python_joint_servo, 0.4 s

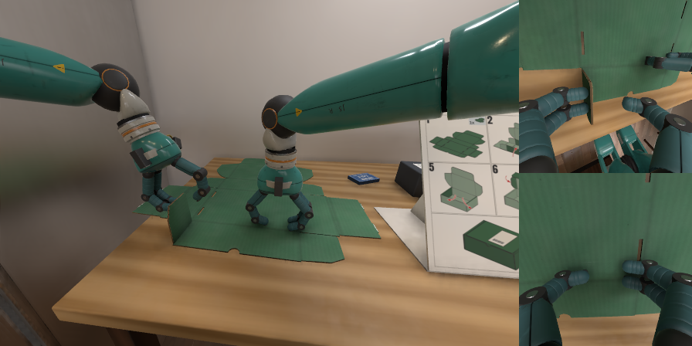R joints 86 13 -81 48 -96 76 -36, 537 19 2, 1 0 -100, -1 -100 0, 42, tips 0 -30 130, 12 29 131, -12 29 130. L joints 69 63 -68 88 -76 64 -58, 496 200 68, 0 -41 -91, -3 -91 41, 42, tips 0 30 129, 12 -29 131, -12 -29 131. Torso joints 481. Base. Head 8 23. Camera 197 13 272, 91 13 -39, 14 -99 0
right.servo_j([1.504, 0.227, -1.413, 0.845, -1.672, 1.320, -0.633])
right.gripper.move(0.042)
right.move_thumb(0.000, -0.030, 0.130)
right.move_index(0.012, 0.029, 0.131)
right.move_middle(-0.012, 0.029, 0.130)
left.servo_j([1.210, 1.095, -1.182, 1.544, -1.331, 1.123, -1.015])
left.gripper.move(0.042)
left.move_thumb(0.000, 0.030, 0.129)
left.move_index(0.012, -0.029, 0.131)
left.move_middle(-0.012, -0.029, 0.131)
torso.move(0.481)
base.move(0.000, 0.000, 0.000)
head.move(0.139, 0.401)

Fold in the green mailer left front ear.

right.servo_j([1.489, 0.216, -1.414, 0.820, -1.673, 1.298, -0.653])
right.gripper.move(0.049)
right.move_thumb(0.000, -0.033, 0.132)
right.move_index(0.012, 0.032, 0.134)
right.move_middle(-0.012, 0.032, 0.134)
left.servo_j([1.060, 1.006, -1.071, 1.451, -1.158, 1.012, -1.213])
left.move_index(0.012, -0.029, 0.130)
torso.move(0.479)
base.move(0.000, 0.000, -0.001)
head.move(0.137, 0.401)
